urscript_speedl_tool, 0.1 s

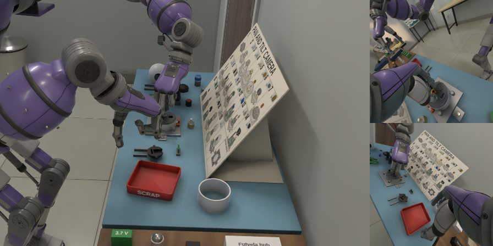R -71 481 663, 0 100 0, 91 1 42, 46, tips 15 5 124, 15 88 125, 7 44 74, -10 40 66. L -26 573 939, 1 100 3, 41 -3 91, 12, tips 15 -34 124, 25 -61 126, 6 -61 125, -10 -43 55. Base. Camera 633, 3 55 83, 100 -6 0

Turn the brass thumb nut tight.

speedl(in_tool([0.000, 0.000, 0.000, 0.00, 0.00, 0.00]), a=5) # right
rq_move(133) # right
set_thumb([0.000, 0.000, 0.000]) # right
set_index([0.000, 0.000, 0.000]) # right
set_middle([0.000, 0.000, 0.000]) # right
set_ring([0.000, 0.000, 0.000]) # right
speedl(in_tool([0.001, -0.005, 0.004, 0.00, 0.04, -1.41]), a=5) # left
rq_move(220) # left
set_thumb([0.000, 0.000, 0.000]) # left
set_index([0.000, 0.000, 0.000]) # left
set_middle([0.000, 0.000, 0.000]) # left
set_ring([0.000, 0.000, 0.000]) # left
set_base([0.000, 0.000, 0.00])
